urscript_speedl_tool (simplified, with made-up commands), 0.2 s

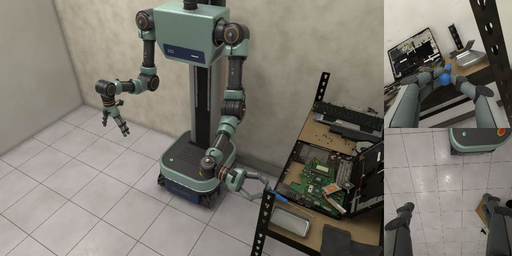R -414 877 1147, 0 100 0, 86 0 -51, 126, tips 0 -75 146, 12 74 147, -12 74 147. L 243 806 663, 84 0 -54, -47 50 -73, 9, tips 0 11 144, 12 -15 146, -12 -16 146. Camera 1537, -2 61 79, 100 2 0

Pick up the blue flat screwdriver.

right: speedl(in_tool([0.000, 0.000, 0.000, 0.00, 0.00, 0.00]), a=5)
right: rq_move(0)
right: set_thumb([0.000, 0.000, 0.000])
right: set_index([0.000, 0.000, 0.000])
right: set_middle([0.000, 0.000, 0.000])
left: speedl(in_tool([0.050, -0.030, 0.003, 0.00, 0.00, 0.00]), a=5)
left: rq_move(255)
left: set_thumb([0.000, -0.001, 0.005])
left: set_index([0.000, 0.000, 0.000])
left: set_middle([0.000, 0.000, 0.000])
